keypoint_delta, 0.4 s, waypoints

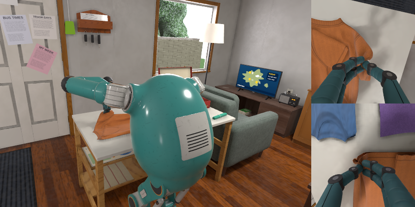R -67 626 1459, -12 98 17, 54 21 -81, 0, tips 0 -8 145, 12 5 146, -12 5 145. L -331 566 1328, -13 98 18, -54 -22 81, 0, tips 0 7 146, 12 -5 147, -12 -4 146. Base. Camera 684, 2 34 94, 100 -6 0

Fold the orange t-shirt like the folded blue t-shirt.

R500500499501500500501500500t500524486i500482490m500483492 L501500498497499504502501497t500475484i500522488m500517490 B500500500
